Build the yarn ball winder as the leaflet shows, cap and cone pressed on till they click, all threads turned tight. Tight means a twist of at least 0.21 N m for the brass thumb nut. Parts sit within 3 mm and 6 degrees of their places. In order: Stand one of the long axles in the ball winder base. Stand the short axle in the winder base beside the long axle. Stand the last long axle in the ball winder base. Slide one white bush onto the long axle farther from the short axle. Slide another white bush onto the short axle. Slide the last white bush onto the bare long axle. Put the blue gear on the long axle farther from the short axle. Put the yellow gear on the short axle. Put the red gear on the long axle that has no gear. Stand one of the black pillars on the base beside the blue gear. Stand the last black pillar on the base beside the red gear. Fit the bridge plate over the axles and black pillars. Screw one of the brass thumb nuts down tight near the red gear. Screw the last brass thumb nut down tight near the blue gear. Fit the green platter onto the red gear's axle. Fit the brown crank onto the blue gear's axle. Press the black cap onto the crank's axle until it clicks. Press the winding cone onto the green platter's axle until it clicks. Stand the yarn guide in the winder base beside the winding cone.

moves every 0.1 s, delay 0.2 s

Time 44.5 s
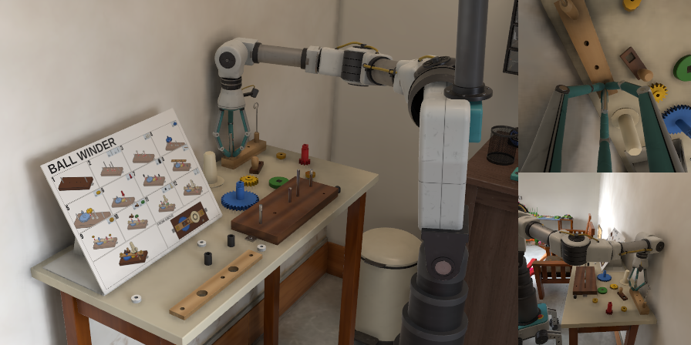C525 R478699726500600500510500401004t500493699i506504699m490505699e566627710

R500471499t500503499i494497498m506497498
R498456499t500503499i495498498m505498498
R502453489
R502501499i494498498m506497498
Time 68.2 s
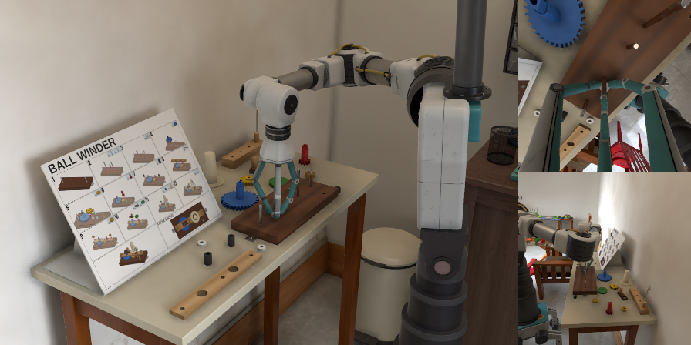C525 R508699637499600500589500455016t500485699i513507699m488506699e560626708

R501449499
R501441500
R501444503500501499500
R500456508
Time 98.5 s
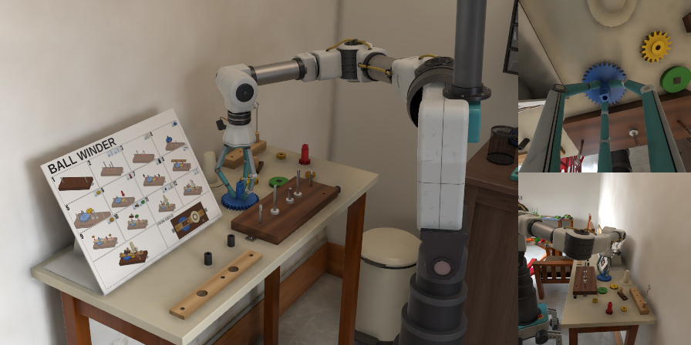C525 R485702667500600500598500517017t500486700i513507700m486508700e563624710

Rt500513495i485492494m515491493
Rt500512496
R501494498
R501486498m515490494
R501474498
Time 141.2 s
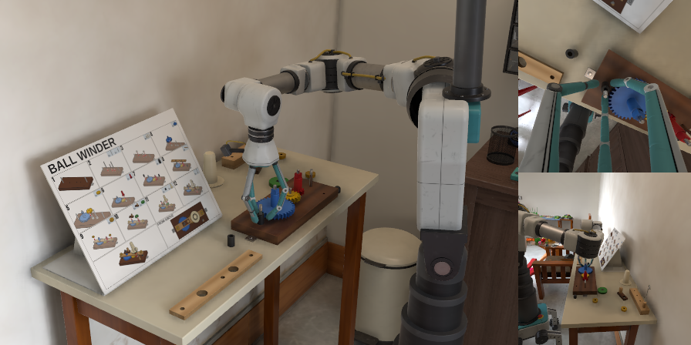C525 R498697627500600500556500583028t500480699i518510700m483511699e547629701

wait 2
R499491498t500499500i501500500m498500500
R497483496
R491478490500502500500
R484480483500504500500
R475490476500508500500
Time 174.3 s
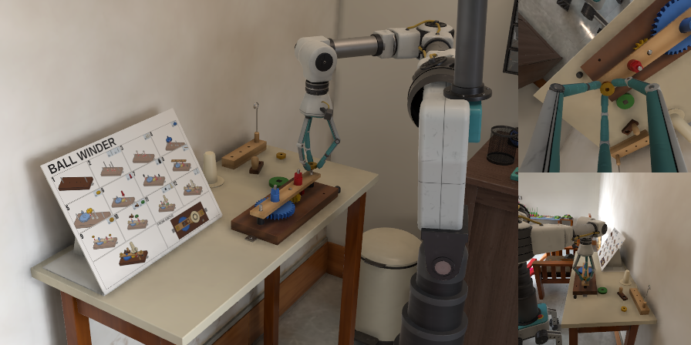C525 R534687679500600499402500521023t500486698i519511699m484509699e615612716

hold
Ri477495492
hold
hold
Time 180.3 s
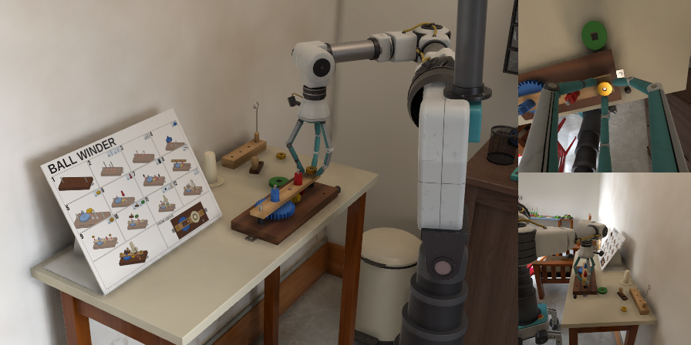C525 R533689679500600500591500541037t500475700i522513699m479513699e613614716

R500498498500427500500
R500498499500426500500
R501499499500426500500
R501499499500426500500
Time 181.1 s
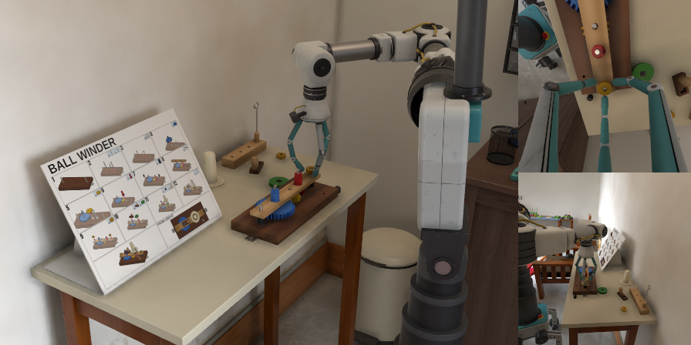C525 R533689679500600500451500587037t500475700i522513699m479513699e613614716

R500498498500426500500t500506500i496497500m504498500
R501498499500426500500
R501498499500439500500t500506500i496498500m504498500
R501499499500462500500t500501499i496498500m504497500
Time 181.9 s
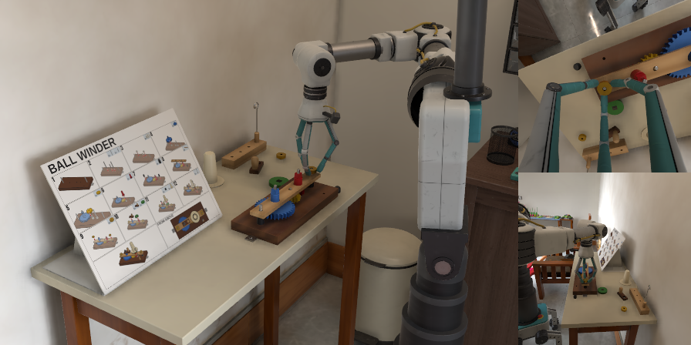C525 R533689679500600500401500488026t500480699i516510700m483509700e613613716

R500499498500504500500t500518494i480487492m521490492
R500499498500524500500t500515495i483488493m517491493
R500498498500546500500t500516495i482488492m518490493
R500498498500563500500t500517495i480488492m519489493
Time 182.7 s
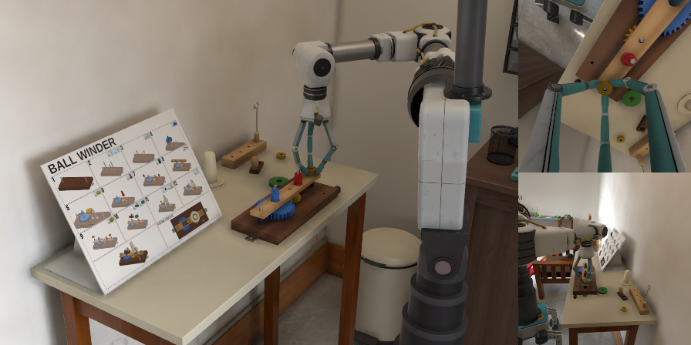C525 R533690679500600500422500563023t500482699i516509699m485510699e613614716

R500499499500573500500t500515495
R500499499500573500500
R500499499500573500500
R500499499501574500500
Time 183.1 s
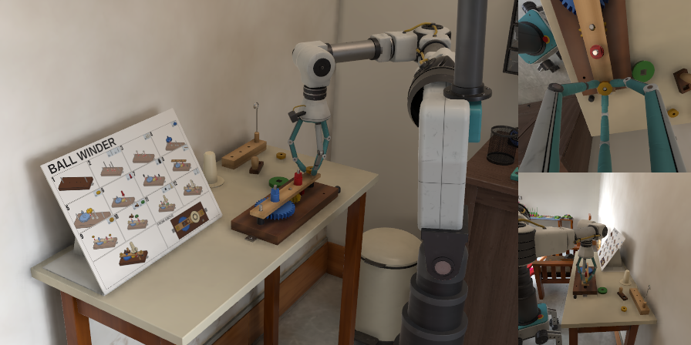C525 R533689679500600499495501600024t500482699i516509699m484510699e613614716

R500499499501574500500
R500499499500574500500
R500499499500574500500
R501498499500574500500
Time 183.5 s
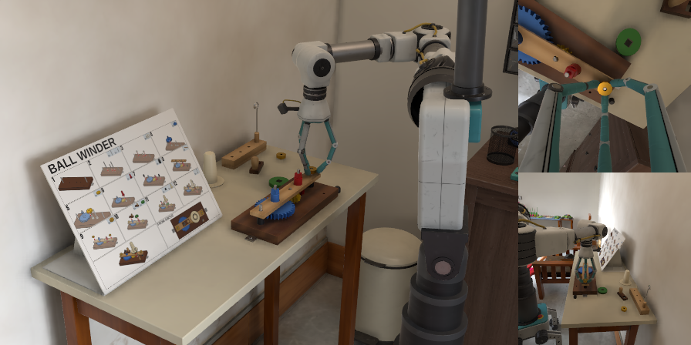C525 R533690679500600500571500571024t500483699i516509699m484510699e613614716

R501498499500573500500i481490493
R501499499500573500500
R501499498500573500500
R501499498500574500500
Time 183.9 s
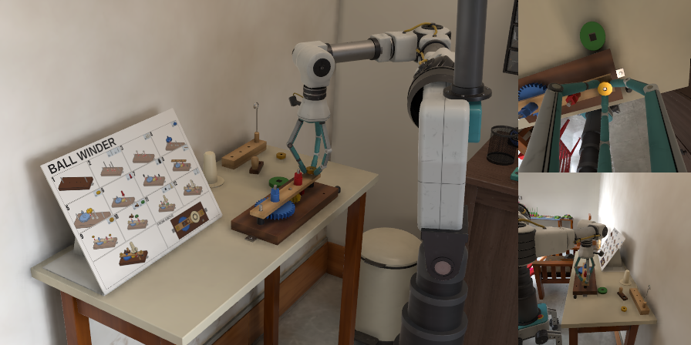C525 R533690679500600500600500495024t500483699i516509699m484510699e614614716

R501499498500574500500
R501499498500574500500
R501498498500573499500i480489492m517488493
R501498498500573499500t500518494i477488490m520487491
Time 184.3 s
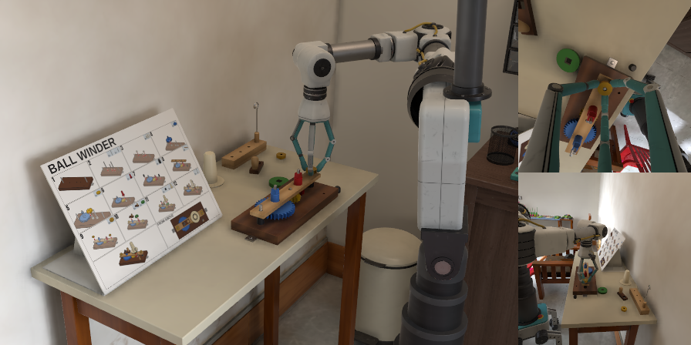C525 R533690679499600500563500422024t500482699i516509699m484509699e614613716

R500499498500573500500t500520493i475487489m523486490
R500499498500574500500t500521493i474486489m524485490
R501498498500574500500t500513496i483491494m515491494
R500498498500574500500t500504499i494497498m505497498
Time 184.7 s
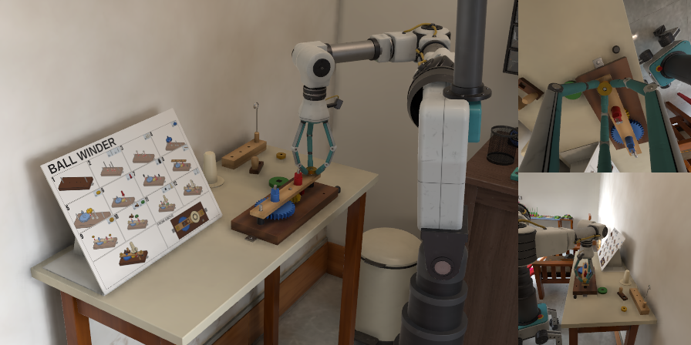C525 R533690679500600500485500401023t500482699i516509699m484509699e613614716

R500498498500570500500t500499500i501500500m499500500
R500499498500550500500t500499500i501501500m499500500
R500499498500528500500t500499500i501501500m499501500
Rt500498500i501502500m498501500
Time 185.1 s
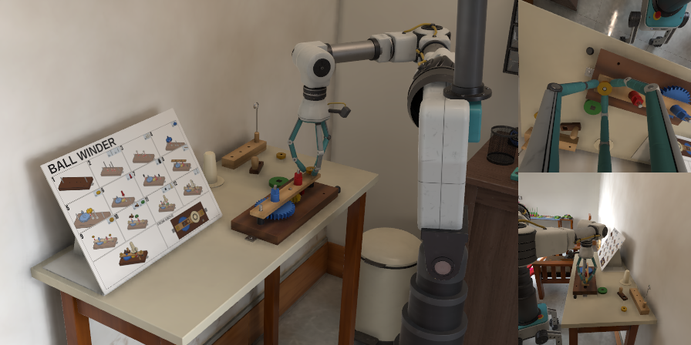C525 R533690679500600500420500440027t500480700i518510699m483510699e613614716

Rt500496500i503502500m496502500
Rm498501500
Rm499501500
R501498499500487500500i501500500m499500500
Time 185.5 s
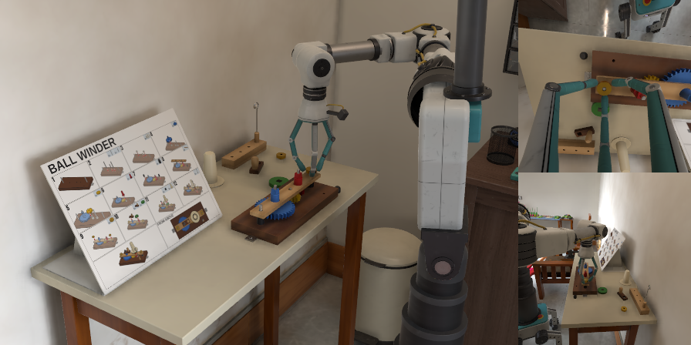C525 R533690679500600500415500447035t500476700i520512699m479512699e613614716

R501498499500465500500i501500500
R501499499500444500500
R500499499500432500500t500499500
R500499499500428500500
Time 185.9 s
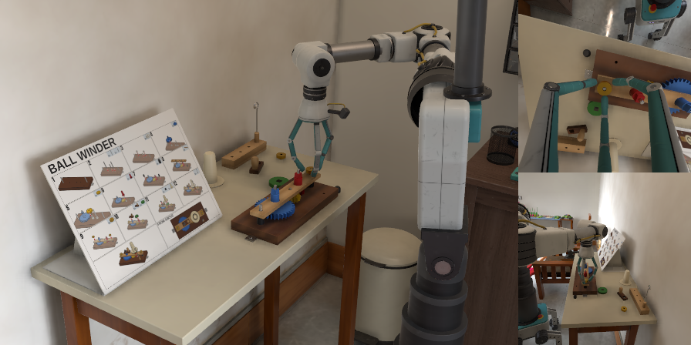C525 R533690679500600500435500424036t500476700i521512699m479512699e613614716

R500499498500427500500
R501499498500426500500
R501499498500426501500
R501498499500426501500
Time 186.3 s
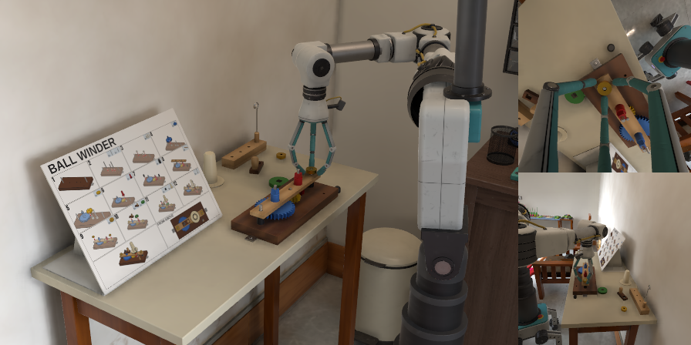C525 R533690679500600500511500401037t500475700i521512699m479512699e613614716

R500498499500426500500
R500498499500426500500
R500499498500427500500
R500499498500427500500
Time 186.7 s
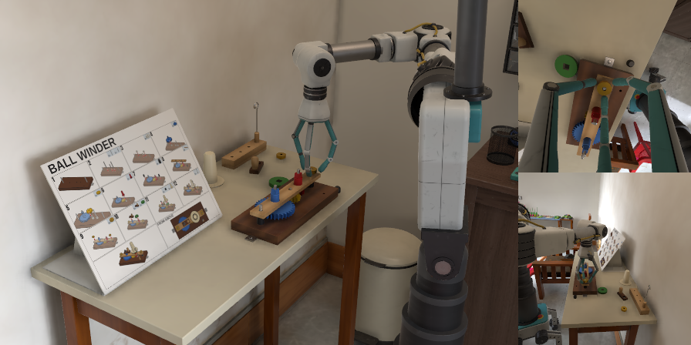C525 R533690679500600500582500442037t500475700i521512699m479512699e613614716

R501499498500427501500
R500499499500426501500
R501499499500426500500
R501498499500426500500
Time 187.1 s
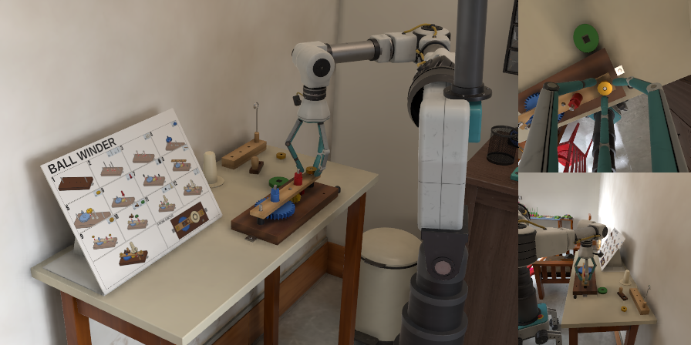C525 R533690679500600500598500521037t500475700i521512699m479512699e613614716

R500499498500426500500
R500499499500426500500
R500499498500426500500
R500498499500426500500
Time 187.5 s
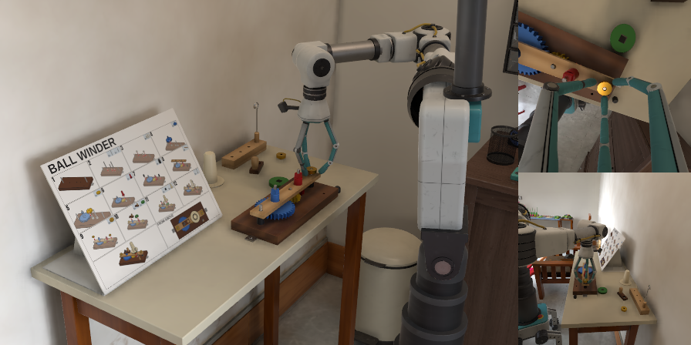C525 R533690679500600500549500587037t500475700i521512699m479512699e613614716

R500498498500427500500
R501499499500427500500
R501499498500426500500
R501499499500426500500
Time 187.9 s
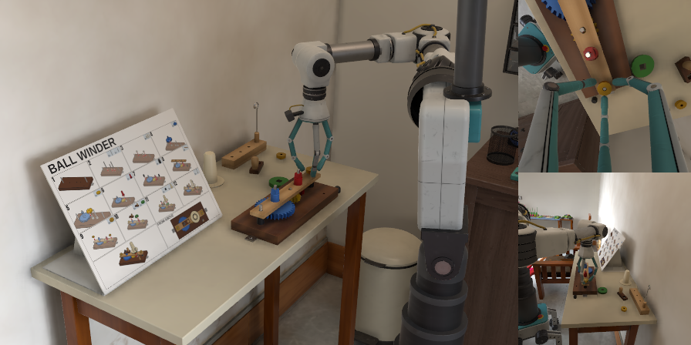C525 R533690679500600500468500595037t500475700i521512699m479512699e613615716

R500498498500426500500
R500499499500426500500t500505500i496498500m504498500
R500499498500426500500
R500499499500439500500t500505500i496498500m504498500
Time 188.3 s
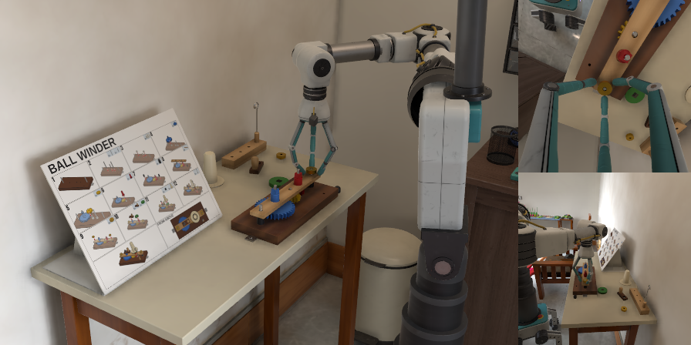C525 R533690679500600500408500540034t500476700i520512699m479512699e613615716

R500499499500461500500t500505500i496498500m504498500
Rt500501500i496497500m504498500
Rt500504499i496497499m504498499
Rt500512496i487491495m514493495
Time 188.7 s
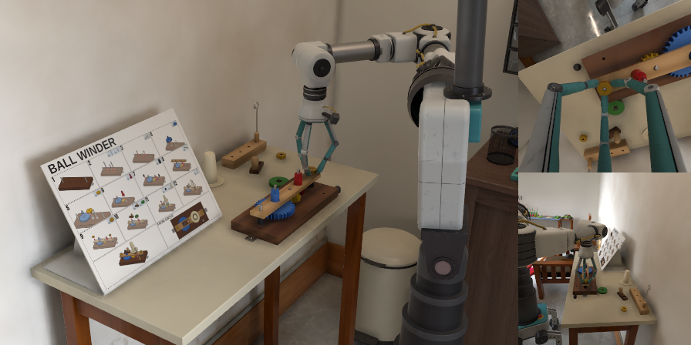C525 R533690679500600500401500486026t500480700i517510700m483509700e613614716

R501499498t500520493i478486490m523488491
R501498498500504500500t500522492i475484488m526487489
R500498498500523500500
R500498498500546500500t500520493m525486489
R500498498500563500500
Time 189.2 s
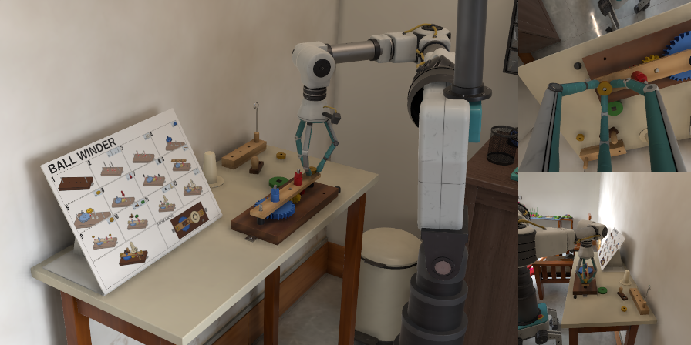C525 R533690679500600500401500488023t500482699i515510699m484509699e613614716

R500498498500571500500
R500498498500573500500
R500498498500574500500
R500498498500574500500
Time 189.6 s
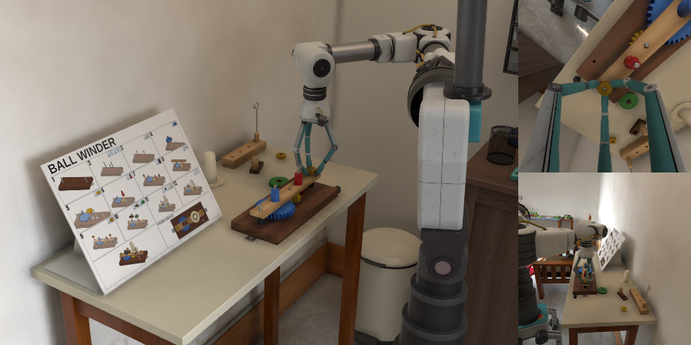C525 R533690679500600500415500553023t500482699i516509699m485509699e613615716

R500498498500574500500
R500498499500574500500
R500498499501574500500
R500498499501574500500
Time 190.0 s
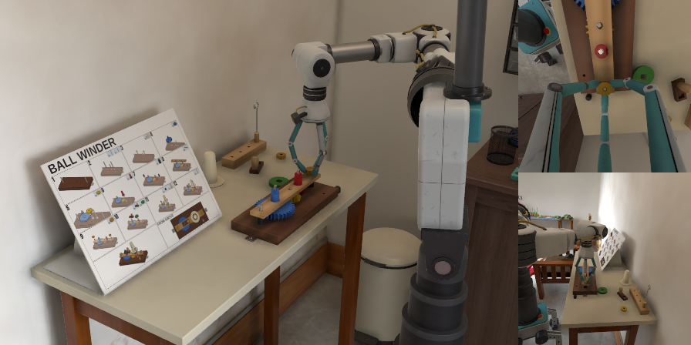C525 R533690679500600500483501599023t500482699i516509699m485509699e613614716

R500498498501574500500
R500498499500573500500
R500498499500573500500
R501498499500574500500i474485489m524484489
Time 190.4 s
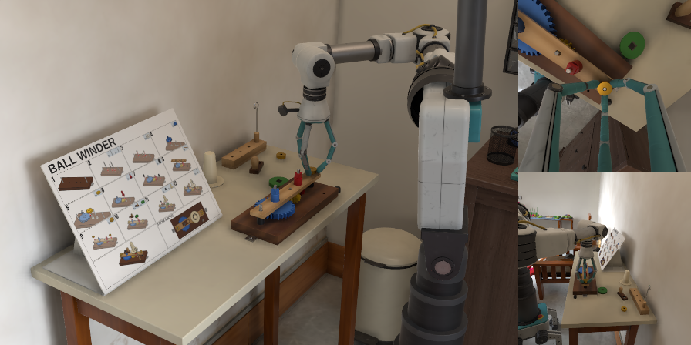C525 R533690679500600500562500578023t500482699i516509699m485509699e613615716

R501498498500574500500
R501498498500574500500
R500498498500574500500
R500498498501574500500
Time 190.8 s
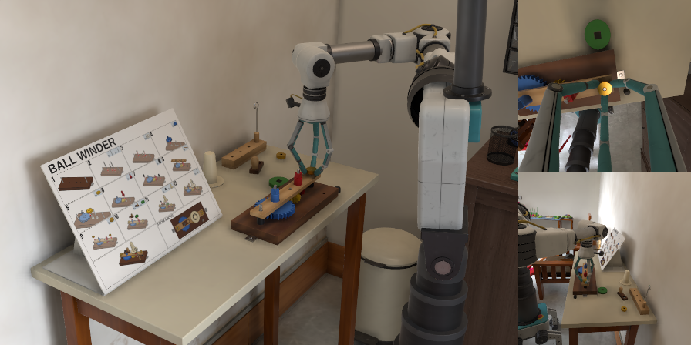C525 R533690679500600500600500507023t500482699i515510699m484509699e613614716

R500498498501574500500
R501498498500573500500
R501498498500573500500
R501498498500574500500
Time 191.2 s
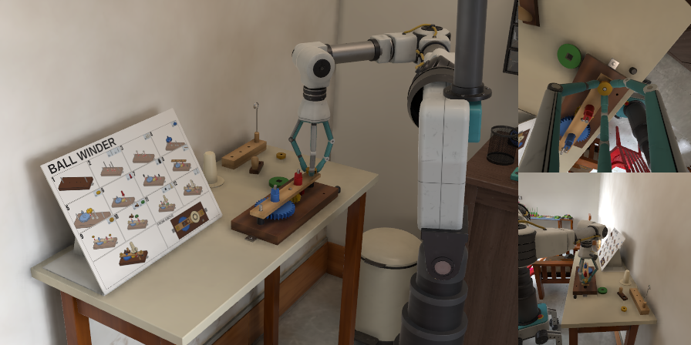C525 R533690679500600500572500430023t500482699i515510699m484509699e613615716

R500498498500574500500
R500498498500574500500
R500498498500574500500t500515495i481488492m519489492
R500498498500574500500t500505499i493496498m507496498
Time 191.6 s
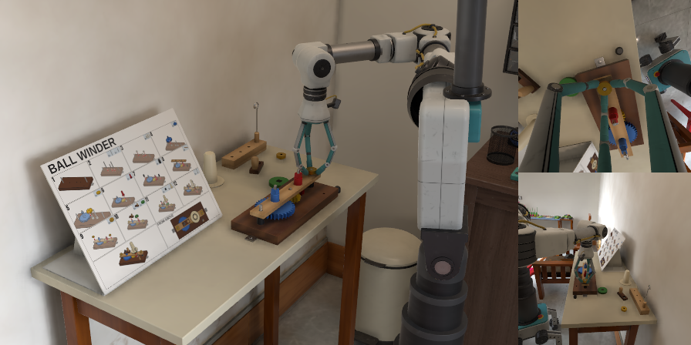C525 R533690679500600500496500400023t500482699i515510699m484509699e613614716

R500498498500570500500t500499500i500501500m499500500
R501498499500550500500t500499500i501501500m499500500
R501498499500528500500t500499500i501501500m498501500
Rt500499500i501501500m498501500
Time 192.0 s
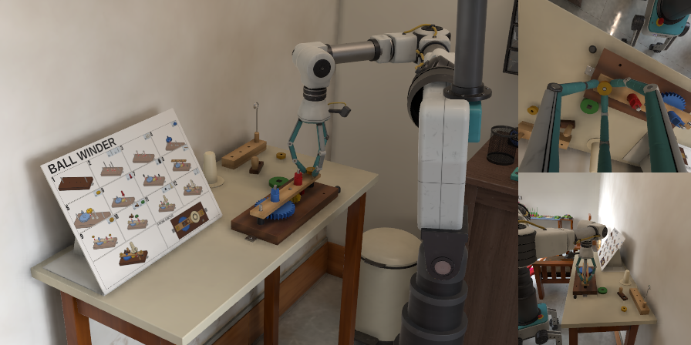C525 R533690679500600500425500434027t500480699i517510700m483510699e613615716

R500499498t500496500i503502500m497501500
hold
Rt500498500m498501500
R500499499500487500500
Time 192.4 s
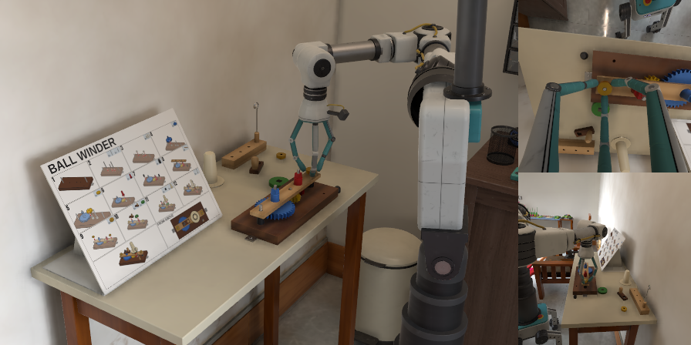C525 R533690679500600500415500447033t500477699i520512700m480511699e613614716

R500498499500465500500i501500500
R500498499500444500500t500499500
R500499499500432500500
R501499498500428500500m500501500
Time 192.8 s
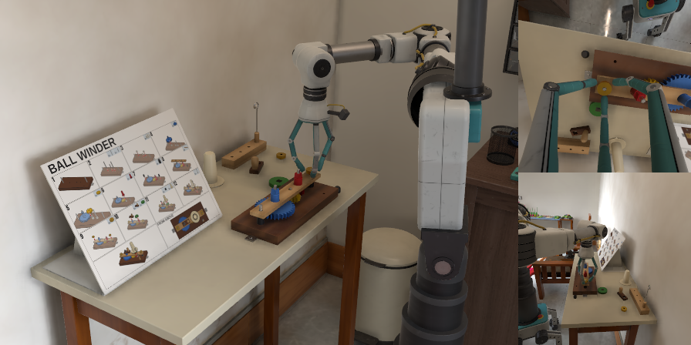C525 R533690679500600500428500430036t500476699i521512700m479512700e613615716

R501499498500427500500
R500498498500427500500
R500499498500426500500
R500499499500426500500
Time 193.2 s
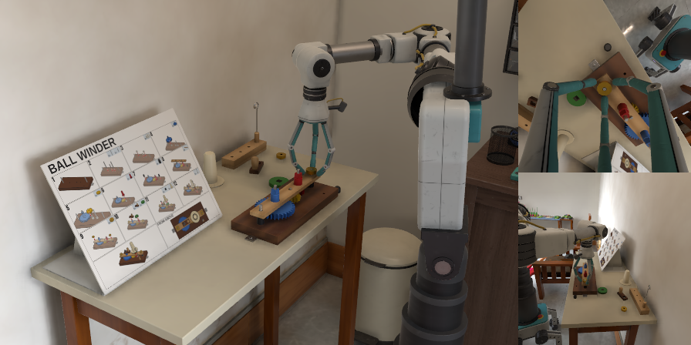C525 R533690679500600500501500400037t500475699i521512700m479513700e613615716

R501499499500426501500
R501498499500427501500
R501498498500427501500
R500499498500426500500
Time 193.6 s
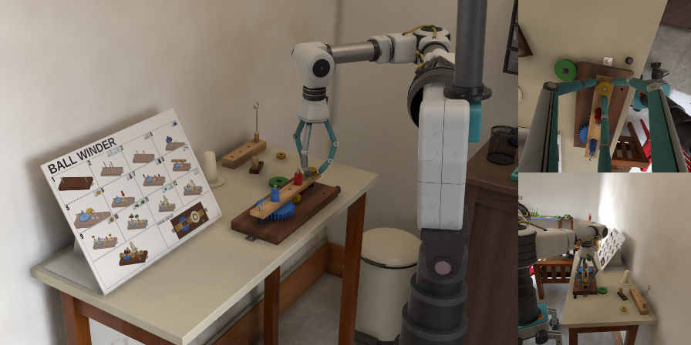C525 R533690679500600499575500434037t500475699i521512700m479513700e614614716

R500499498501426500500
R500499499501426500500
R500499499500427500500
R500499498500427500500
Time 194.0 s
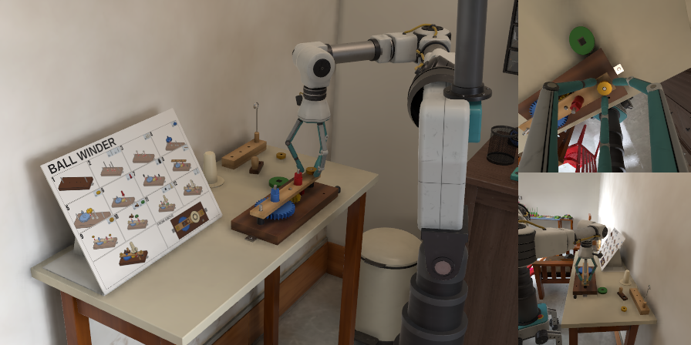C525 R533690679500600500599500511037t500475699i521512700m479513700e613615716

R500499498500426500500
R500498498500426500500
R500498499500426500500
R500498499500426500500
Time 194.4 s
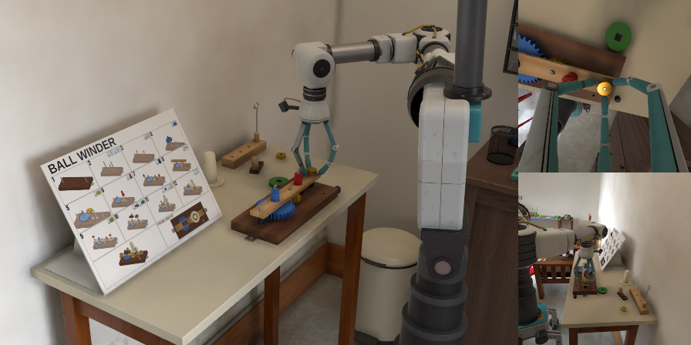C525 R533690679500600500558500581037t500475699i521512700m479513700e613615716

R501499499500427500500
R501499498500427500500
R501499498500427500500
R500499498500426500500
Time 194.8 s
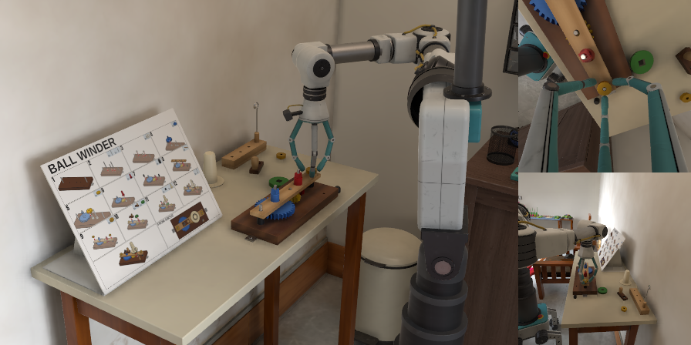C525 R533690679500600500478500598037t500475699i521512700m479513700e613615716

R500499499500426500500
R500499499500426500500t500505500i495497500m504497500
R500498499500426500500
R500498498500439500500t500505500i495497500m504497500
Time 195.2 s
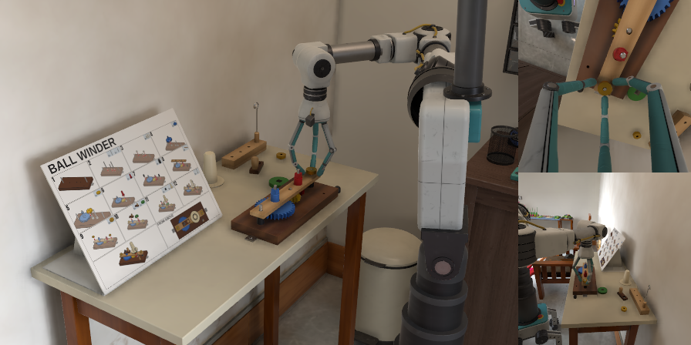C525 R533690679500600500413500549037t500475699i521512700m479513700e613615716

R500498498500461500500t500505500i495497500m504498500
Rt500501499i498498499m502499499
Rt500508497i489493496m512494496
Rt500516494i480487491m522489491
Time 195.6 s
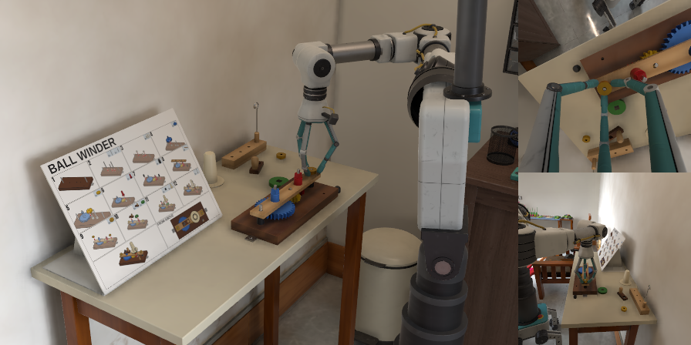C525 R533690679500600500401500488027t500480700i516510700m482510700e613615716

Rt500521493i474484488m527486489
R500499499500504500500t500520493
R500499499500523500500
R500499498500546500500
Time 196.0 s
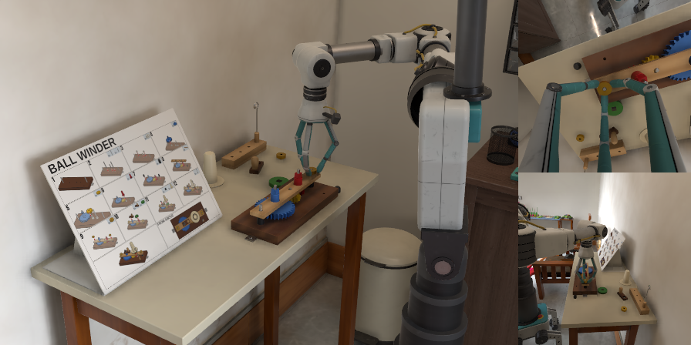C525 R533690679500600500401500487023t500482698i515509699m484509699e613615716

R500498498500563500500
R500498498500571500500
R500498498500573500500
R500498498500574500500
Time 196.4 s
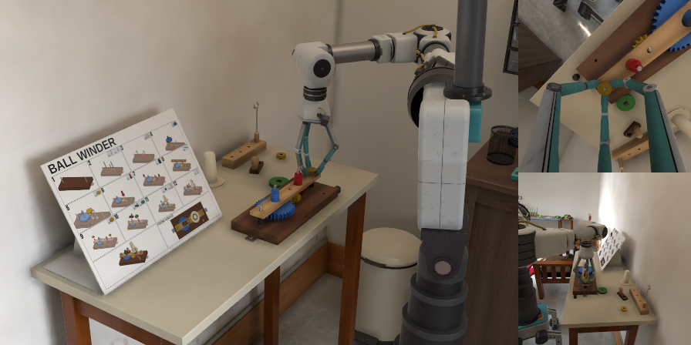C525 R533690679500600500410500544023t500482698i516509699m484509699e613615716

R500499498500574500500
R500499498500574500500
R500498498500573500500
R500498499500573500500t500518494i474486489m525484489
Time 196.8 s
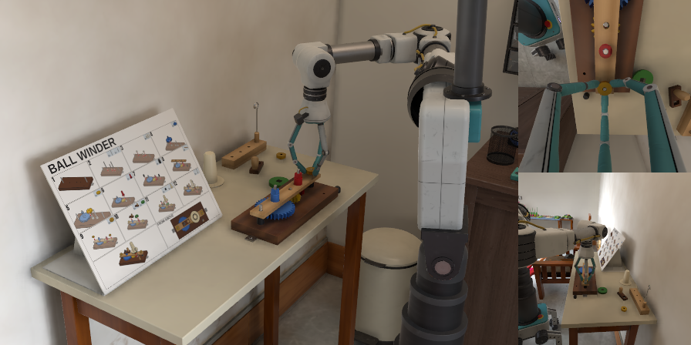C525 R533690679500600500473500596023t500482698i516509699m484509699e613615716

R500498499500573500500
R500499499500574500500
R500499498500574500500
R500498498500574500500t500515495i478488491m521488491
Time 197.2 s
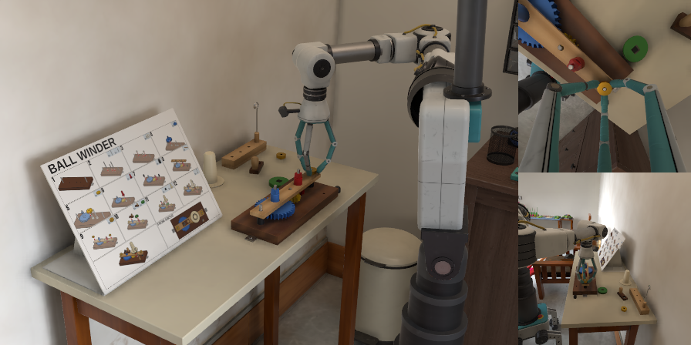C525 R533690679500600500553500585023t500482698i515509699m484509699e613615716

R500498498500574500500t500512497i482490493m518490493
R500498498500574500500
R501499498500574500500
R500499498500574500500m517489493
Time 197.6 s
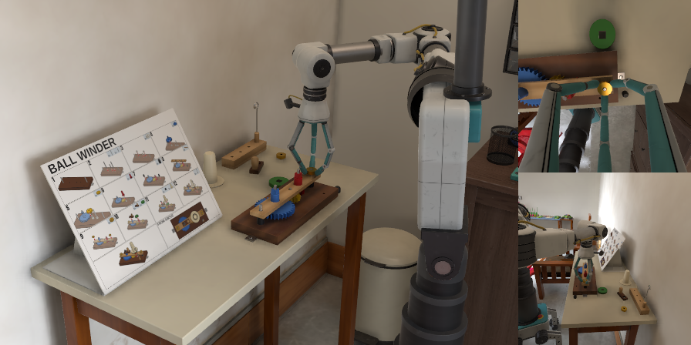C525 R533690679500600500599500517024t500482699i516509699m484509699e613615716

R500499498500573500500
R500499498500573500500
R500499498500574500500
R500499498500574500500t500513496i480490492m518489493
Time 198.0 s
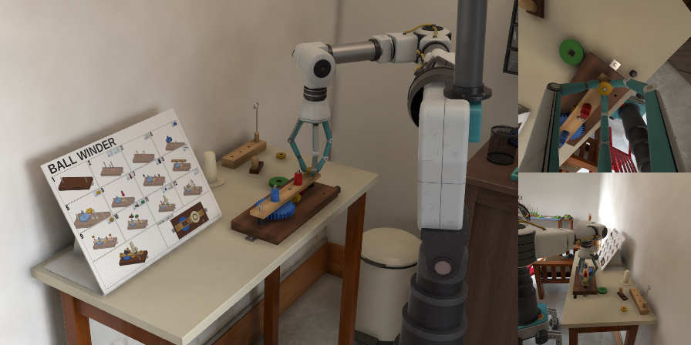C525 R533690679500600500579500438024t500482699i516509699m484509699e614615716

R500499499500574500500
R500499499500574500500t500514496i479489492m519489493
R500498499500574500500m519488492
R500498498500574500500t500511497i484492494m515491495
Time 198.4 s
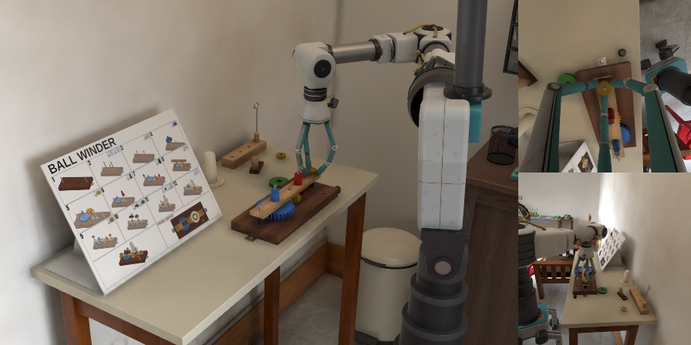C525 R533690679499600500507500400024t500482699i516509699m484509699e614615716

R500499498500573500500t500504499i495497498m505497498
R500499498500570500500t500499500i501500500m499500500
R500499498500550500500t500499500i501501500m499500500
R500499498500528500500t500498500i501501500m499500500
